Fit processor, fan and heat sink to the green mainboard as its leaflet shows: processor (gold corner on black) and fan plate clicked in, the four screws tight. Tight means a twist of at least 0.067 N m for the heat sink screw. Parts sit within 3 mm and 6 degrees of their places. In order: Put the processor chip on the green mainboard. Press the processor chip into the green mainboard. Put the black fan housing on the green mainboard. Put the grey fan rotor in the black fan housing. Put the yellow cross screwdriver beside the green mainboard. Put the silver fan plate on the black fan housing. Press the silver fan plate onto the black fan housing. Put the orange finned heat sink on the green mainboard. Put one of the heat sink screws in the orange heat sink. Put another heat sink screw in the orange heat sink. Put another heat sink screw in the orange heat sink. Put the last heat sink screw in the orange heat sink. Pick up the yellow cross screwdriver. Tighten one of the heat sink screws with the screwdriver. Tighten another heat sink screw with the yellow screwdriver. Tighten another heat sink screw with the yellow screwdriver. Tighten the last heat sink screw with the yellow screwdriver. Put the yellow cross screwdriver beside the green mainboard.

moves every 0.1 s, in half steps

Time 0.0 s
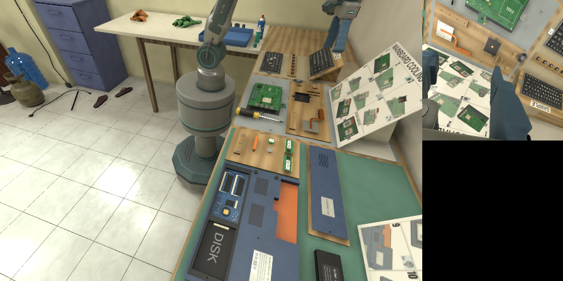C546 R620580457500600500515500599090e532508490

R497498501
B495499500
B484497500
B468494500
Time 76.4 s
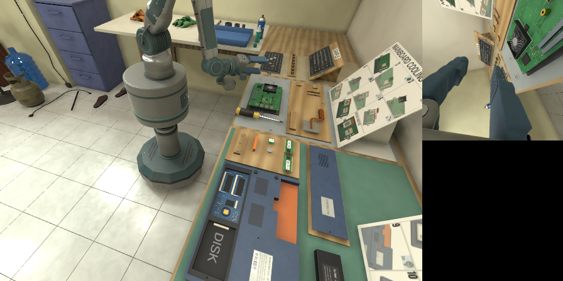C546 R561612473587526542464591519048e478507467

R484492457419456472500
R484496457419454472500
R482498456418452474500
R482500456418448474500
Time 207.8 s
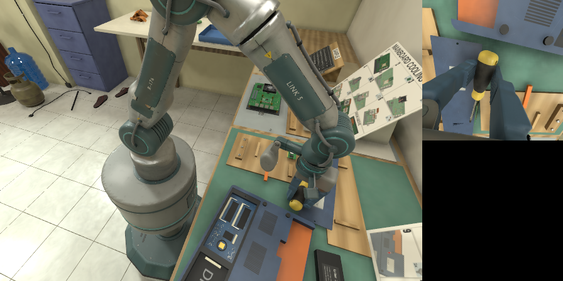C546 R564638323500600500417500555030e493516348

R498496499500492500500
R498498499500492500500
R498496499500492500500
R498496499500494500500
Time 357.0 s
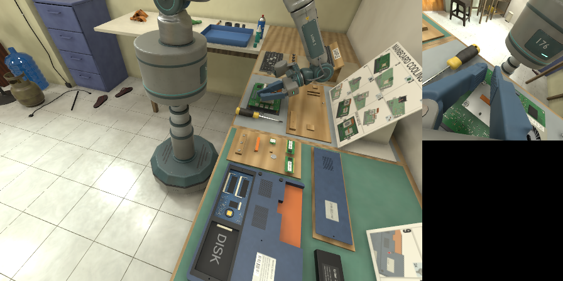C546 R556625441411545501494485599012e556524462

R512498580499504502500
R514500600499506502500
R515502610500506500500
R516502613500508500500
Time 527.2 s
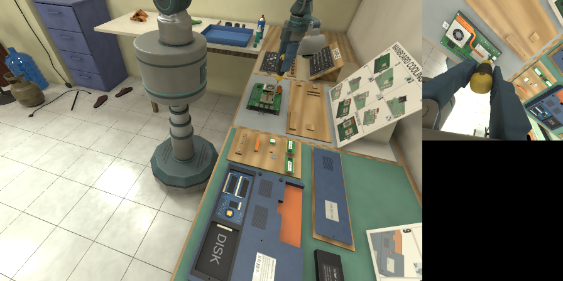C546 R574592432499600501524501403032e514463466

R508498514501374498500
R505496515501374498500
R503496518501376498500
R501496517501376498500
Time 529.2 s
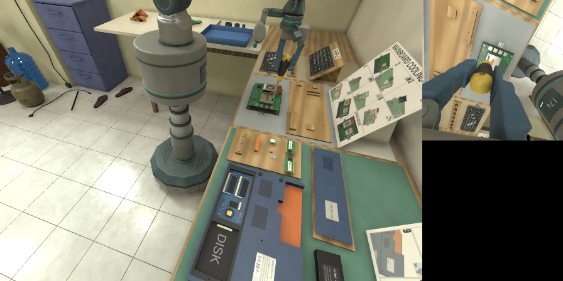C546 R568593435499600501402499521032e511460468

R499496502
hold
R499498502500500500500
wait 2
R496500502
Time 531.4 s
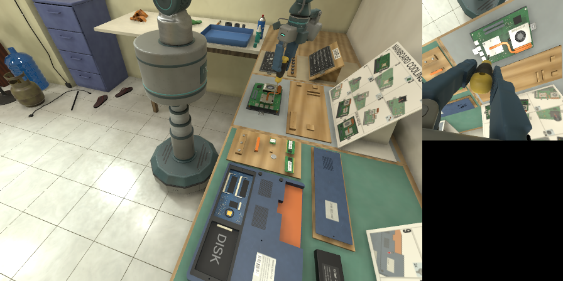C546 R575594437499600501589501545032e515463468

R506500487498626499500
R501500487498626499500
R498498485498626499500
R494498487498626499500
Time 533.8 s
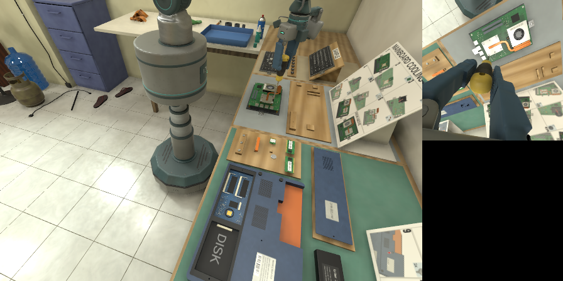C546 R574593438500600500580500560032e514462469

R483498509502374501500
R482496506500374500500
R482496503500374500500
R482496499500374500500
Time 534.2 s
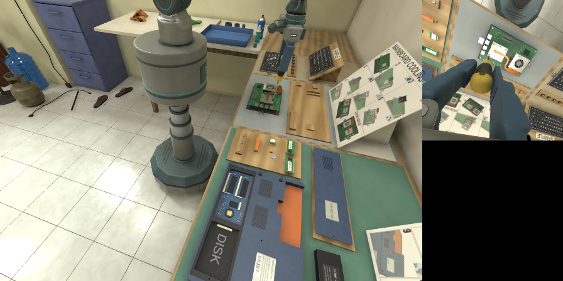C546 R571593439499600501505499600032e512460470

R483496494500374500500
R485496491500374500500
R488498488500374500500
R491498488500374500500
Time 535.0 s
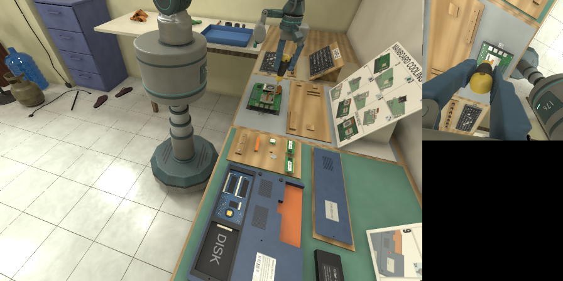C546 R568593435499600501402499518032e511460468

hold
R499496502500500500500
hold
hold
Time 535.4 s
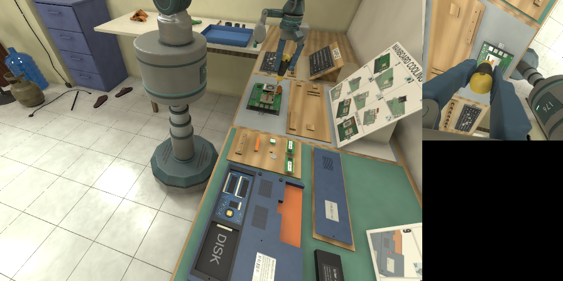C546 R568593435499600500402499517032e511460468

R496502502
R496504502
R496506502
R498506503500508500500
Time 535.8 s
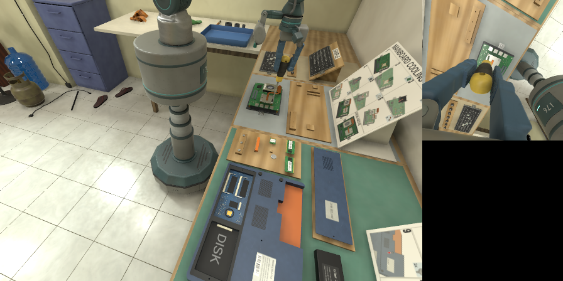C546 R568594435499600500402499518032e511460468

R499504509500548500500
R501500514500592500500
R503500518500620500500
R507500519502626501500
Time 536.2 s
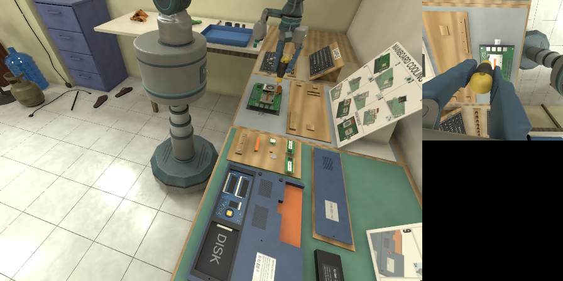C546 R569594436499600500423500564032e512460468

R510500515503628499500
R512500512503628499500
R514500508501628498500
R515500507501626498500
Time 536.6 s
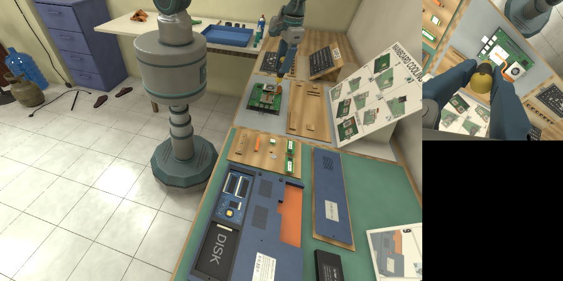C546 R571594438499600500501500600032e513461469

R515500502501626498500
R513500498501628498500
R513500494501628498500
R510500492499628497500
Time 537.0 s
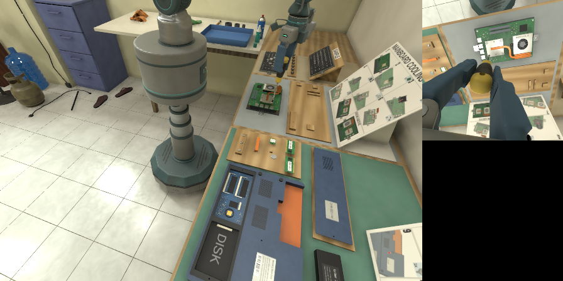C546 R574594438498600500577501563032e515462469

R508500491499628497500
R505500489498628499500
R501500487500626500500
R498500485500626500500
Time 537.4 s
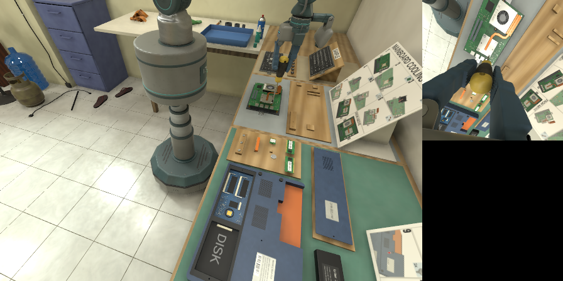C546 R576594435499600501598501481032e516464467

R494500487498628499500
R490500489498628499500
R487500490497628501500
R485500493499628502500
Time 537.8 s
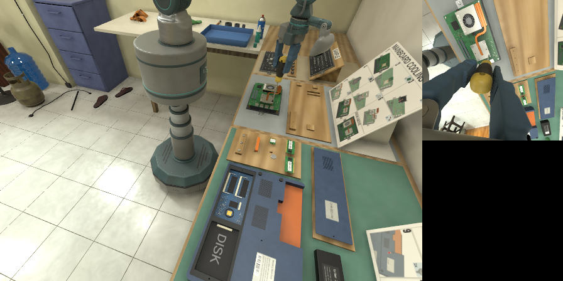C546 R574594432500600501549501413032e515463466

R484500495499628502500
R482498499499620502500
R486494501500578500500
R493490503500524500500
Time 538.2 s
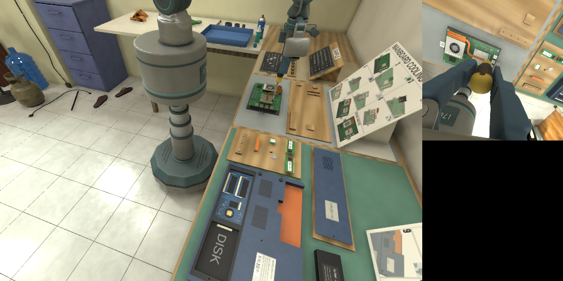C546 R572594431500600501474501403032e513462465

R502488504501456503500
R511490505501406503500
R515496507500380500500
R513496510501376498500
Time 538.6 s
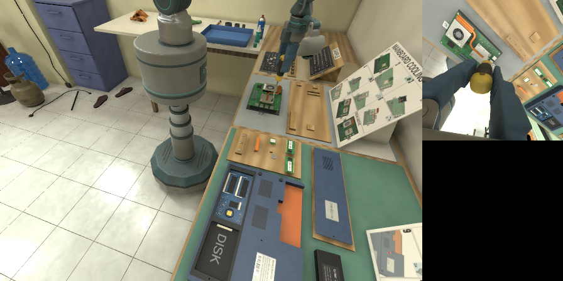C546 R574593432499600501525501403032e514463466

R508496514501376498500
R507496516501374498500
R506496518501374498500
R501496517501374498500
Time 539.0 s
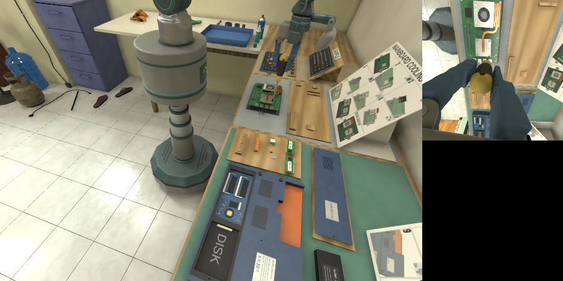C546 R576593434499600501590501457032e515463467

R497496517501374498500
R494498517501374498500
R492498516500374500500
R489498514500374500500
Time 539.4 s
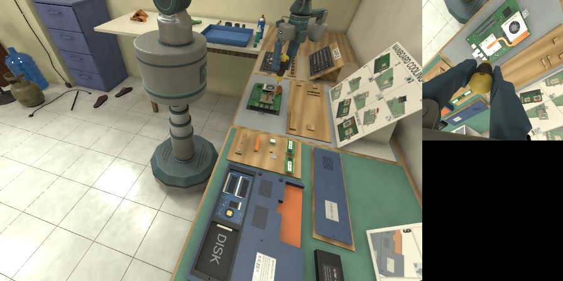C546 R575593437500600500591500541032e514462469

R486496512502374501500
R483496509502374501500
R482496506500374500500
R483498501500374500500
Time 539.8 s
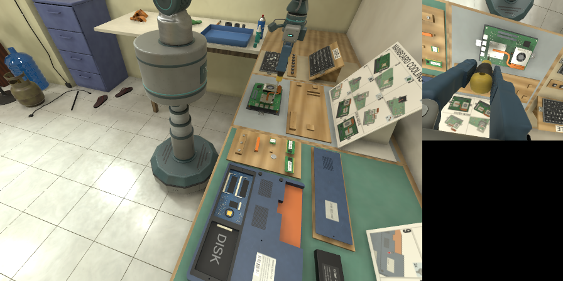C546 R572593439499600501527499596032e513461469

R482496499500374500500
R483496494500374500500
R485496491500374500500
R487498490500374500500
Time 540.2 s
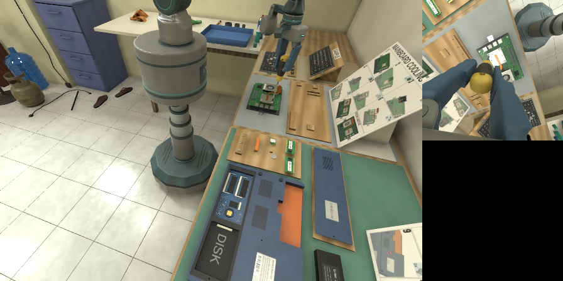C546 R569593437499600501443499582032e511460469

R491498488500374500500
R494498487500382500500
R496498491498422499500
R498498499498468499500
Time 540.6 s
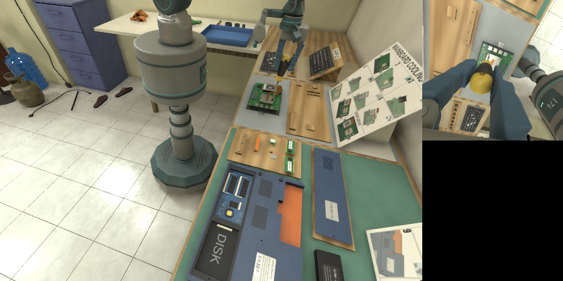C546 R568593435499600501402499520032e511460468

R498496503
R498496503500500500500
R499496502500498500500
hold
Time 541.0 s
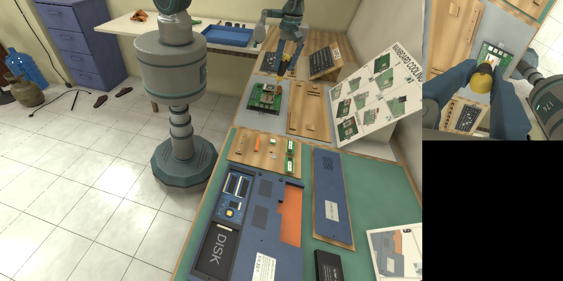C546 R568593435499600501402499518032e511460468

hold
R496500502
R497504501
R497506501
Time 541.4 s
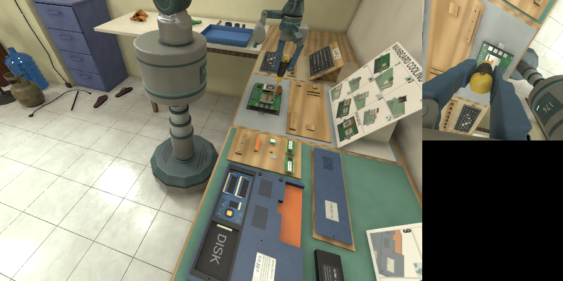C546 R568593435499600501402499517032e511460468

R499506502500508500500
R499506509498548499500
R501506514498594499500
R504506516500622500500
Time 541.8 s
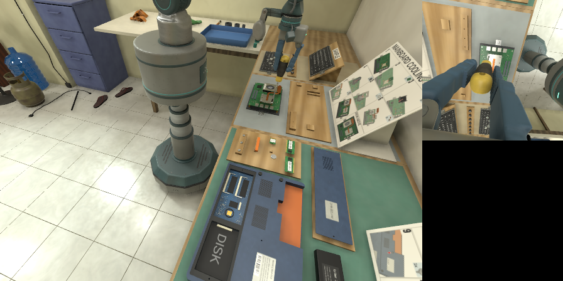C546 R568593436499600500417499556032e511460468

R507506516500626500500
R511506513500626500500
R512506512498628499500
R512506507501628498500
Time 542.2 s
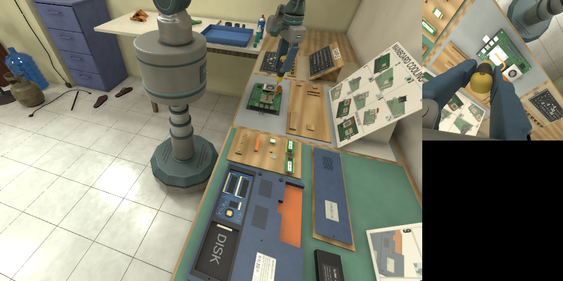C546 R571593439499600500490500599032e513461469

R514506504501628498500
R514506499501628498500
R513506498498628499500
R510506495498626499500
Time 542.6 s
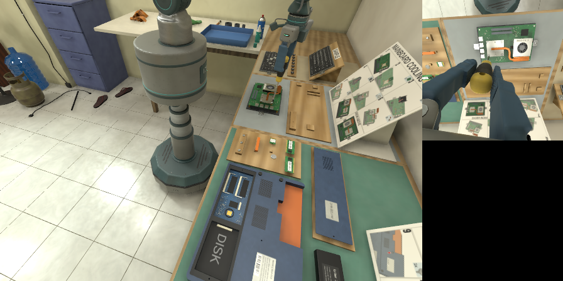C546 R574593438499600500570501571032e514462469

R510506492498626499500
R507506488500628500500
R503506488500628500500
R499506486498628499500
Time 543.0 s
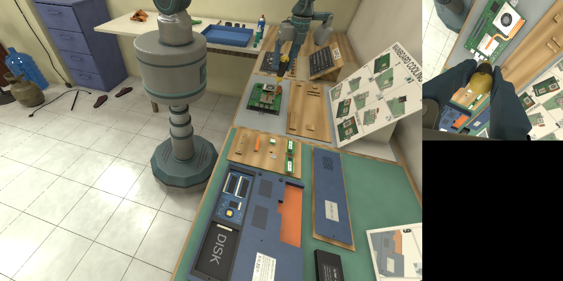C546 R576594435499600501600501492032e516463468

R494506487498628499500
R491506488498628499500
R488506488500628500500
R487506490500628500500
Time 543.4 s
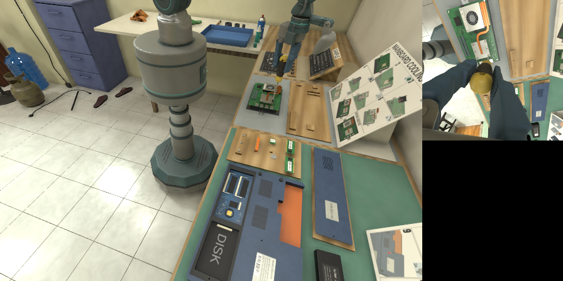C546 R575594432500600501558501418032e515463466

R484506492500628500500
R482506499499628502500
R481504500500620500500
R487500502502578501500
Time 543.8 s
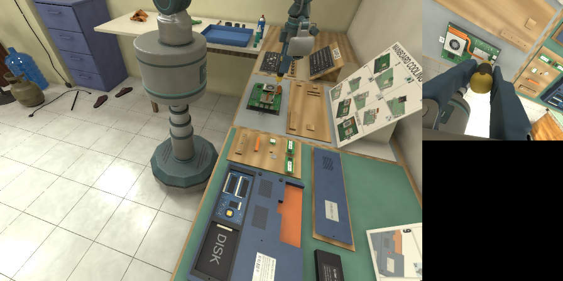C546 R572594431500600500478500402032e514463466

R493496503502526501500
R504492505502458501500
R509492505500408500500
R512494507500380500500
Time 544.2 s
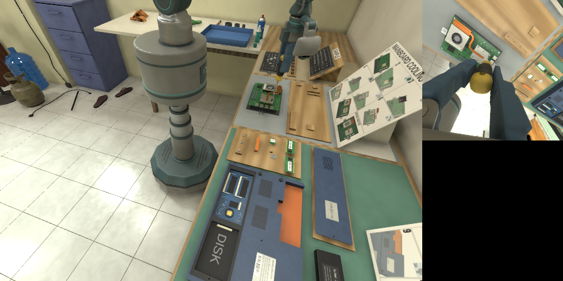C546 R573593431499600501514501401032e514463466

R513496510501376498500
R511496513501374498500
R507496516501374498500
R503496518501374498500
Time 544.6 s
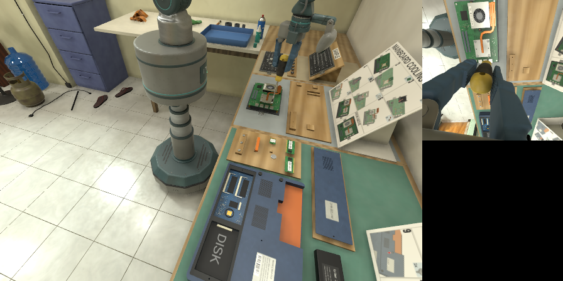C546 R575593434499600501585501447032e515463467

R500496519501374498500
R496498519501374498500
R494498517500374500500
R491496515500374500500
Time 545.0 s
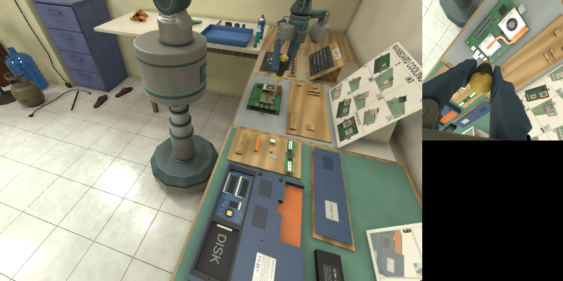C546 R575593437499600500595500531032e515462468

R489496514500374500500
R486498512503374499500
R483498509502374501500
R484496504500374500500
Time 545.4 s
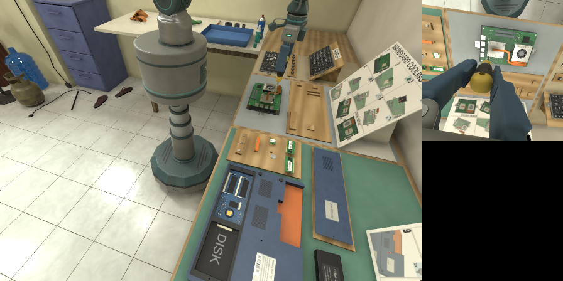C546 R572593439499600501537499593032e513461469

R483496501500374500500
R482496499500374500500
R483498494500374500500
R485498491500374500500
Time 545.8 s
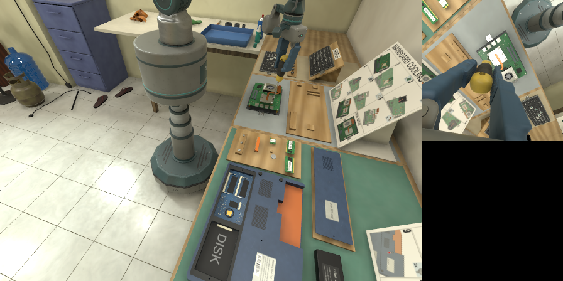C546 R569593438499600501453499588032e512460469

R488498488500374500500
R491496488500374500500
R494496487498382499500
R495498492498422499500
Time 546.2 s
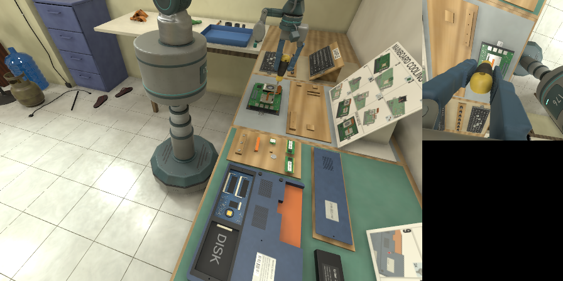C546 R568593435499600501403499524032e511460468

hold
R499498502500494500500
hold
hold
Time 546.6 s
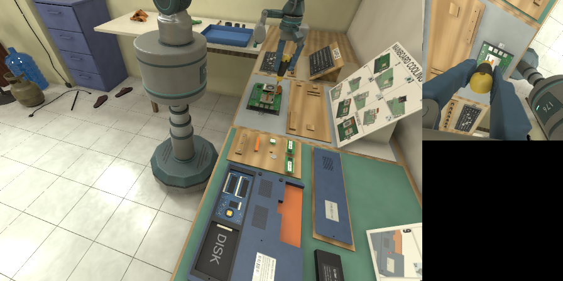C546 R568593435499600501402499518032e511460468

hold
R497496501
R496498500
R496500500
R497502501
R499504502
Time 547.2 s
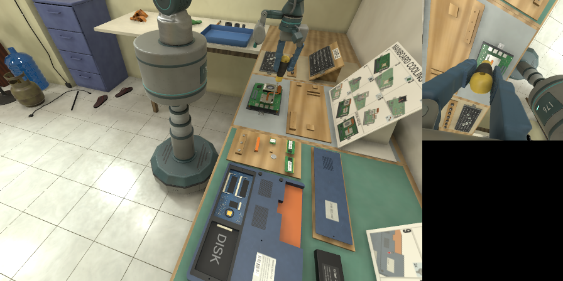C546 R568593434499600501402499518032e511460467

R500504504500506500500
R499504509498548499500
R501504514498594499500
R503504518500620500500
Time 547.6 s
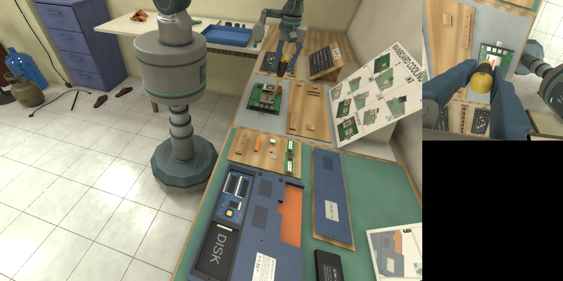C546 R568594436499600500412499547032e511460468

R506504518500626500500
R510504515500628500500
R512504514499628497500
R514504511499626497500
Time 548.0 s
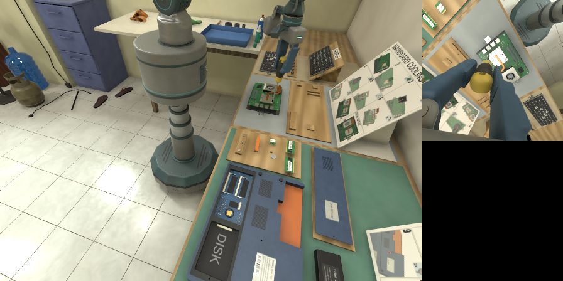C546 R570594438499600500479500598032e513461469

R515498507501626498500
R515498502501626498500
R514498499501626498500
R514498497499626497500
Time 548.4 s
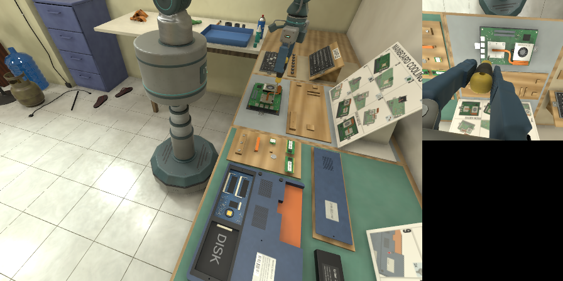C546 R573594438498600500562501579032e515462469

R511498493499626497500
R509498489499626497500
R507498485499626497500
R502498485498626499500
